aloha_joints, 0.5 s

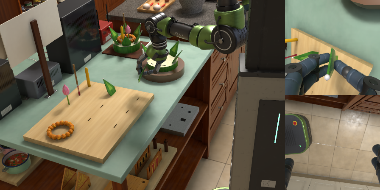R joints -28 45 35 19 -115 31, 563 71 188, 0 0 -100, 100 0 0, 126, tips 0 -75 146, 12 74 147, -12 74 147. L joints 56 -19 108 2 -94 29, 230 506 114, 5 58 -82, -7 -81 -58, 3, tips 0 10 145, 12 -11 146, -12 -10 147. Torso joints 804. Base. Camera -1114 174 896, 81 21 -55, 20 -98 -7
[0.977, -0.330, 1.892, 0.035, -1.634, 0.508, 0.02, 0.000, 0.010, 0.145, 0.012, -0.011, 0.146, -0.012, -0.010, 0.147, -0.486, 0.792, 0.605, 0.337, -2.013, 0.534, 1.00, 0.000, -0.075, 0.146, 0.012, 0.074, 0.147, -0.012, 0.074, 0.147, 0.804, 0.000, 0.000, 0.000]

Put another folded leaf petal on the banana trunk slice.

[1.030, -0.258, 1.871, 0.094, -1.775, -0.520, 0.00, 0.000, -0.002, 0.139, 0.012, 0.000, 0.141, -0.012, 0.002, 0.142, -0.485, 0.792, 0.603, 0.337, -2.012, 0.533, 1.00, 0.000, -0.075, 0.146, 0.012, 0.074, 0.147, -0.012, 0.074, 0.147, 0.804, 0.000, 0.000, 0.000]
